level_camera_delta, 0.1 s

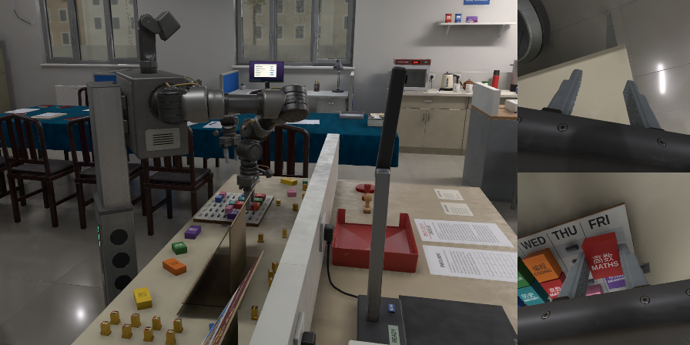R -36 605 1675, 0 100 0, -28 0 -96, 37. L -138 591 2303, 7 99 -7, 69 0 73, 54. Base. Camera 678, 0 28 96, 100 0 0

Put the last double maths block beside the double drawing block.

R494506498500493500491 L482504553499463499500 B500500500
